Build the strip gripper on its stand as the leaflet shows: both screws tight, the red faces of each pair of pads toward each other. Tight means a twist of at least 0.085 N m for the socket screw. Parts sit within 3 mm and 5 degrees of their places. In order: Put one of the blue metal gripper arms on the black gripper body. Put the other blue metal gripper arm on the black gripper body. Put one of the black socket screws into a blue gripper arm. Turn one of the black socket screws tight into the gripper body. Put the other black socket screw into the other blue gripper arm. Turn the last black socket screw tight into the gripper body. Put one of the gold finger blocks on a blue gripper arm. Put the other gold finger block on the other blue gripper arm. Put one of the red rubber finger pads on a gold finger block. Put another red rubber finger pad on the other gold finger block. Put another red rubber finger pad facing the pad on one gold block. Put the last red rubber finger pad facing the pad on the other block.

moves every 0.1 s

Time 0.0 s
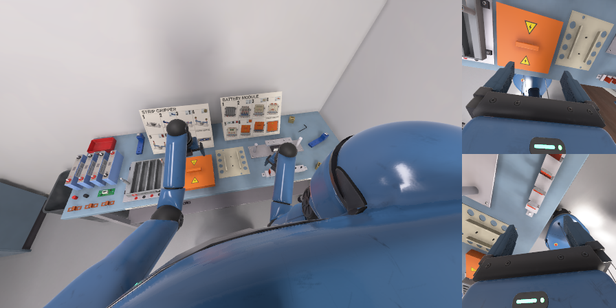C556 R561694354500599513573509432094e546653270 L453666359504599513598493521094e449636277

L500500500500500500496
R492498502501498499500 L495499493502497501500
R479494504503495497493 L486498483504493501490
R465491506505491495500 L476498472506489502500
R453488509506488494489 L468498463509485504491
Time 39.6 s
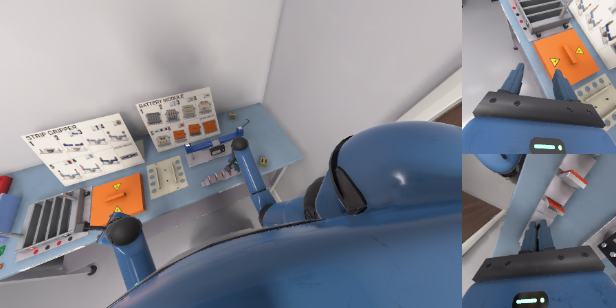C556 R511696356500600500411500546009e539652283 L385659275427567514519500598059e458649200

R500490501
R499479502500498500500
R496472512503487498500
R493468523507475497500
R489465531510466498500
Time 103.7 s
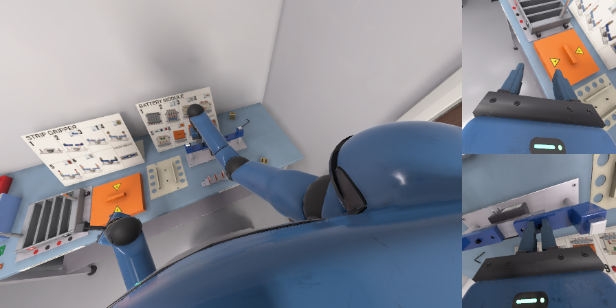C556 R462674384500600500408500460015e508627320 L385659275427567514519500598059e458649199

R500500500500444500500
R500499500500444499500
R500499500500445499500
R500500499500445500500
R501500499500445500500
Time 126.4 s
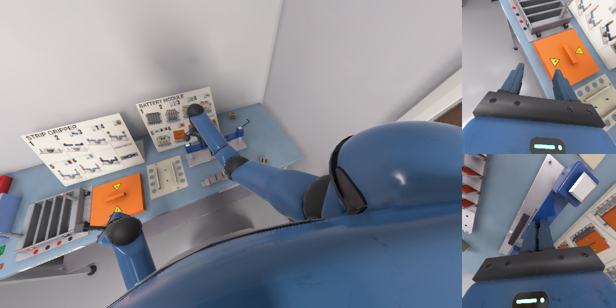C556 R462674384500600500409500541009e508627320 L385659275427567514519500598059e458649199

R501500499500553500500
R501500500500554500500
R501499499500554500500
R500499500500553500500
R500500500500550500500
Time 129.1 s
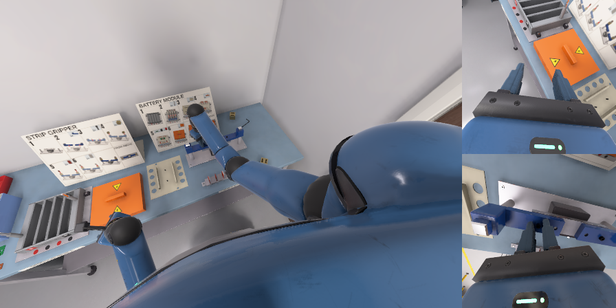C556 R462674384500600500569500572019e508627320 L385659275427567514519500598059e458649200

R516493486501497500504
R524494486503482499500
R529496490505466497508
R530498493506457495500
R528499494506455494505
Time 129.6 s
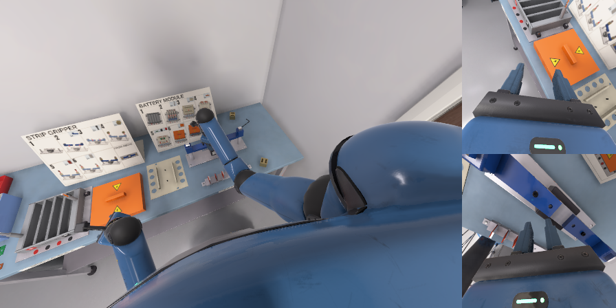C556 R476671378502600509523491597032e516637311 L385659275427567514519500598059e458649200

R527499495505454493500
R527499496505454491504
R528499496505454490500
R528499495504455489505
R528499495504455487500
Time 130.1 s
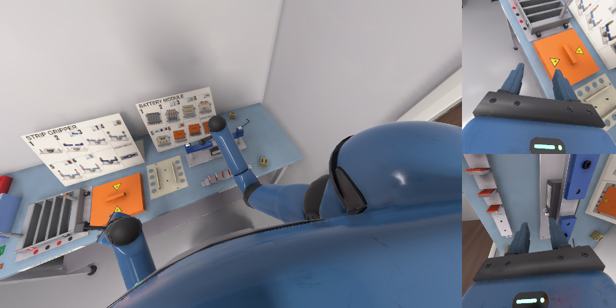C556 R492671376506597522440486578041e525645301 L385659275427567514519500598059e458649200

R528499496504455486505
R528499496504456485500
R529499495503456484505
R529499495503457482500
R529499495503458481504
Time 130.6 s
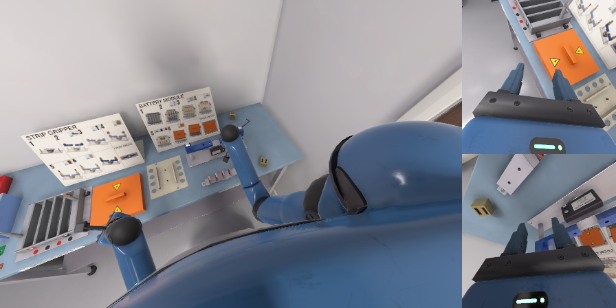C556 R507670373511593536401509507055e534650289 L385659275427567514519500598059e458649200

R529500495502458479500
R529502495501458478503
R528503496501459477500
R526504496501460476500
R524505496500460476500
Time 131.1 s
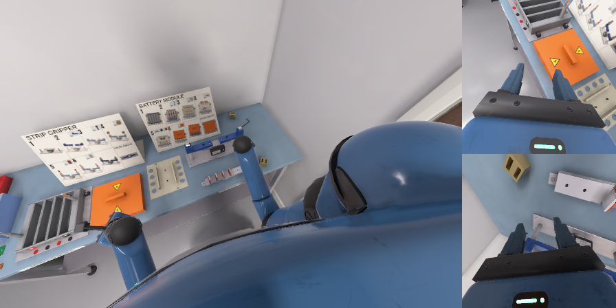C556 R522672371515586548436546439058e542653276 L385659275427567514519500598059e458649199

R522506497500460475504
R520507497500460475500
R519508496500460475500
R519508497500461474500
R519510497500462473500
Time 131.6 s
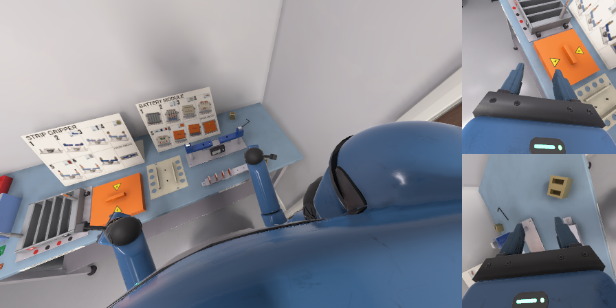C556 R532676370514580559511558419062e547653262 L385659275427567514519500598059e458649200

R519512497499462471500
R519513496499463470503
R519514496500467469500
R519515497501470469500
R518514497502475471500
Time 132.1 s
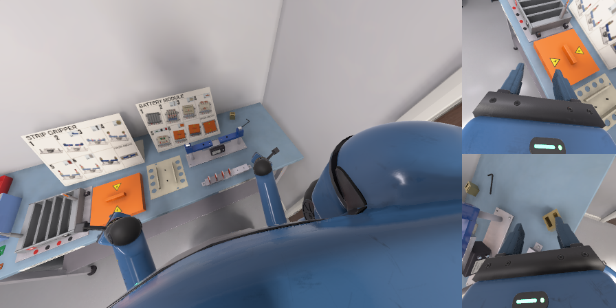C556 R544684368516571569586524455065e549651250 L385659275427567514519500598059e458649200

R517513497502481475500
R514511498501487481500
R510509498501491486500
R505505499
R502501500500499498500
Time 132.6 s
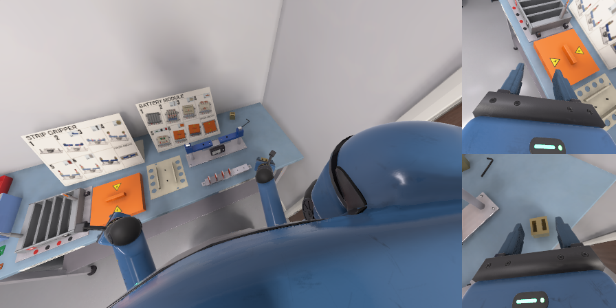C556 R549689367521564574596500473065e549650244 L385659275427567514519500598059e458649200

R500499500
hold
hold
hold
R501508505
R502517509500499500486
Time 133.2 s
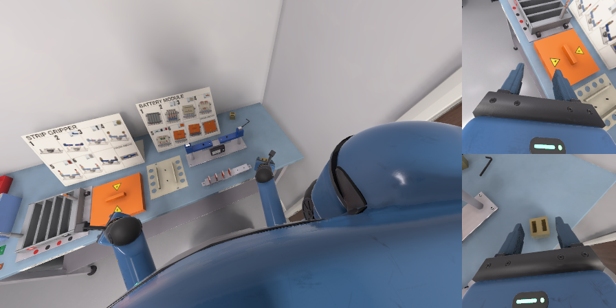C556 R550691368521564574596500473065e549650246 L385659276427567514519500598059e458649200

R502521509
R501519506
R500511503501500500500
hold
R500500499500500500500
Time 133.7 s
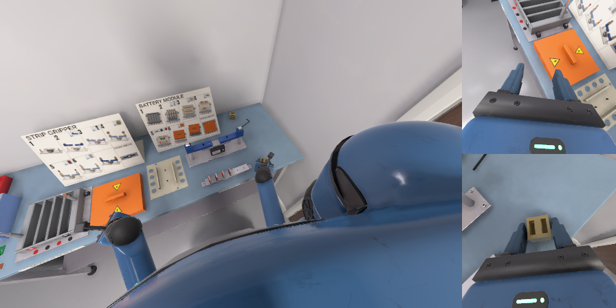C556 R550697370521564574596500473051e548651248 L385659275427567514519500598059e458649199

R500500500500500500460
R500500500500500500460
R500500500500500500460
hold
hold
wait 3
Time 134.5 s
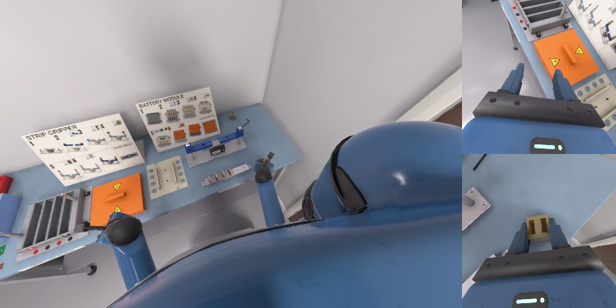C556 R550697370521564574596500473040e548651248 L385659275427567514519500598059e458649200

R500494500
R499486501500501500500
R495474508500506500500
R490464515500512500500
R486457520500516500500
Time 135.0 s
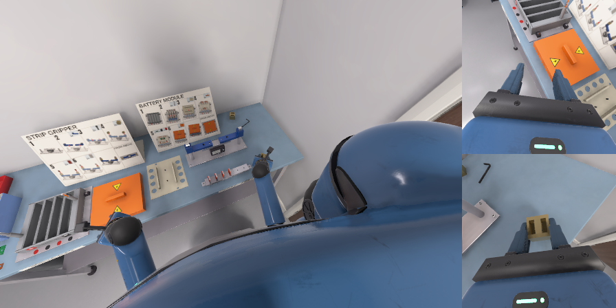C556 R548687374527564572594500465040e548652253 L385659276427567514519500598059e458649200

R483454524500519500500
R481454526500521500500
R480455527500521500500
R478460530500522500500
R474467533500522500500
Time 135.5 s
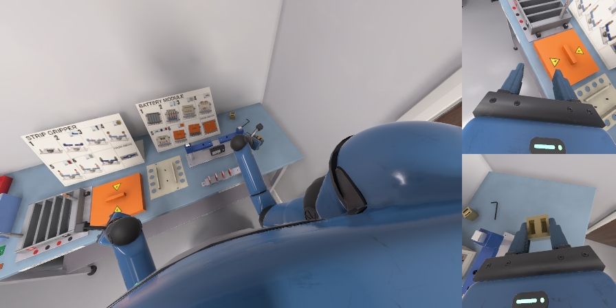C556 R538664388552564557573500432040e538651285 L385659275427567514519500598059e458649199

R472475535500522500500
R471483535500520500500
R474490532500517500500
R478496527500514500500
R483499519501510501500
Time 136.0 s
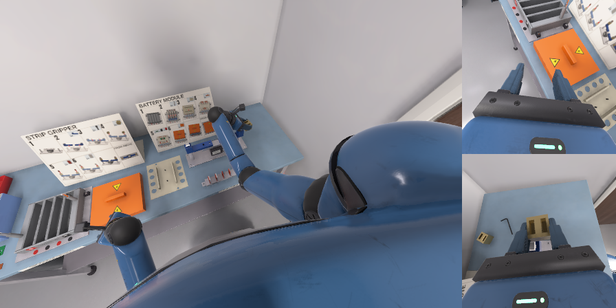C556 R523656405569563534545499411040e520635316 L385659275427567514519500598059e458649199

R488499513501506501500
R494499507
R499499502500501500500
hold
hold
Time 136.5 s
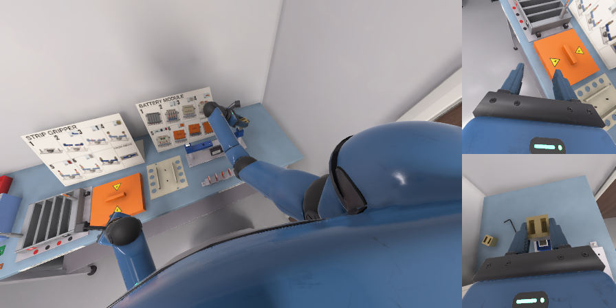C556 R520656409571564530539500408040e516630322 L385659275427567514519500598059e458649199

hold
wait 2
R497501498
R493502497
R492502496
R493502496
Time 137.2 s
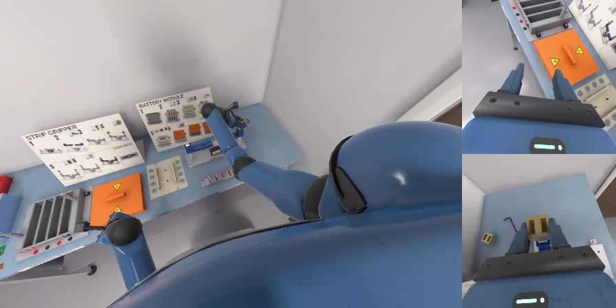C556 R518657408571564530539500408040e515629321 L385659275427567514519500598059e458649199

R493503496
R493504497
R496502498
hold
hold
R500500500500499500500
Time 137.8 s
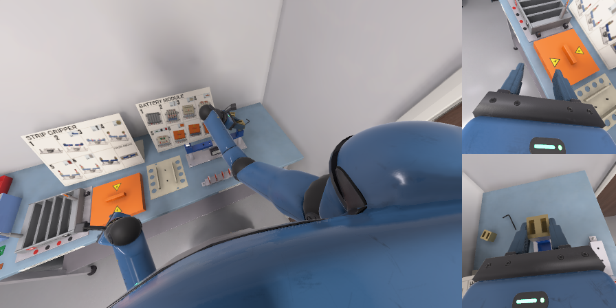C556 R515658407571564530539500408040e514629321 L385659275427567514519500598059e458649199

R500502500
R500503499
R500504499
R500504500
R500504500
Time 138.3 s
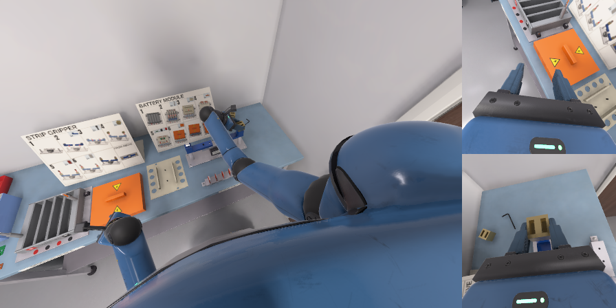C556 R515660407571564531540500408040e514630320 L385659275427567514519500598059e458649199

R500504500
R500505500
R500504500
R500502500
hold
hold
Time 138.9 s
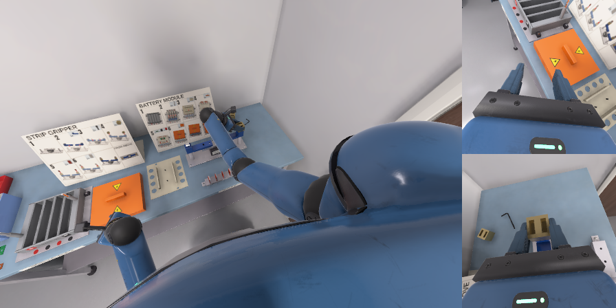C556 R515662407571563531540500408040e514630321 L385659276427567514519500598059e458649200

R500500500
hold
hold
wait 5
R500500500500500500514
hold
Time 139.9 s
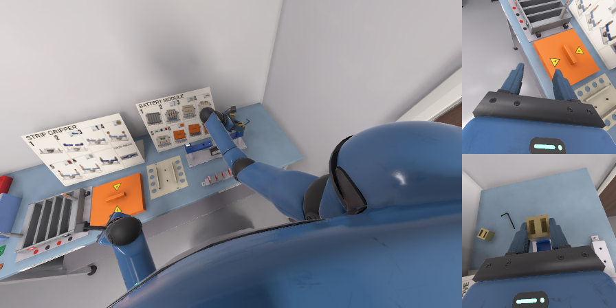C556 R515662407571564531540500408041e514630320 L385659275427567514519500598059e458649200

hold
hold
hold
hold
R500482500
R502467503500499500506
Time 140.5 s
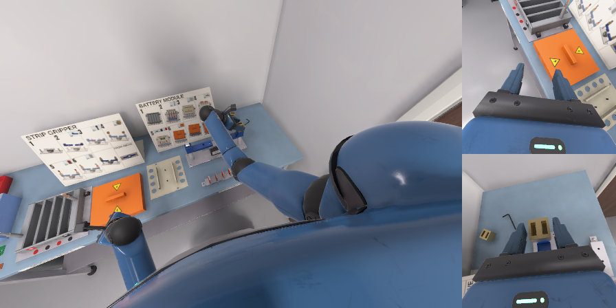C556 R515657407571564531540500408054e514630320 L385659275427567514519500598059e458649199

R509474518500490501500
R517489533500481500509
R520500536500479500500
R517506532500482500500
R512508525500486500500
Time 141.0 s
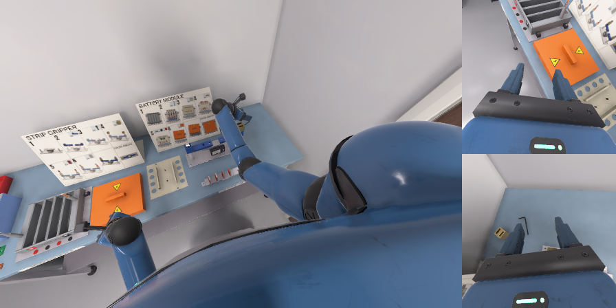C556 R523654423558564550566500425063e520631322 L384659275427567514519500598059e458649199

R508506518500489500500
R504503509
R501500502501498500500
hold
hold
